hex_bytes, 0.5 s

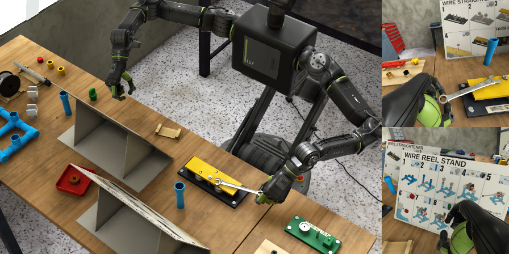R -257 1351 1410, 39 86 -34, -63 -1 -78, 8, tips 18 31 107, 18 63 108, 7 44 74, -10 40 66, -22 39 59. L 198 1458 1037, -48 86 19, 43 4 90, 6, tips 20 -31 107, 18 -59 107, 6 -46 63, -11 -43 55, -22 -42 50. Base. Camera 1497, -1 73 68, 100 2 0

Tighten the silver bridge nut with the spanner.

804801802800800800EC38008008008008008008008008008008008008008008008186D681D6F58229D0FFF8097B57E88148367D3800800800800800800800800800800800800
